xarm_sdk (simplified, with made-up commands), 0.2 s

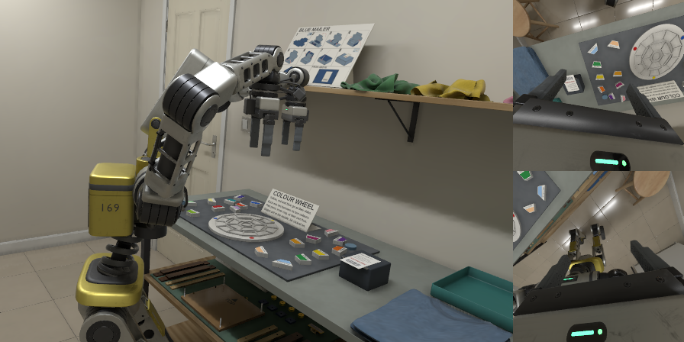R 283 -191 450, 0 0 -100, 0 -100 0, 110. L 458 90 422, 0 0 -100, 0 100 0, 110. Base. Camera 29 -1161 598, 25 95 -20, 97 -23 9
right.set_servo_cartesian([283.3, -190.8, 449.9, -179.9, 0.0, 0.0])
right.set_gripper_position(850)
left.set_servo_cartesian([457.5, 89.8, 422.3, 180.0, -0.1, -180.0])
left.set_gripper_position(850)
base.move(0.0, 0.0, 0.0)

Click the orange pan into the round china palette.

right.set_servo_cartesian([282.7, -190.9, 450.2, -179.9, 0.0, 0.0])
left.set_servo_cartesian([456.9, 89.8, 422.8, 180.0, 0.0, -180.0])
base.move(26.7, -1.3, -6.0)
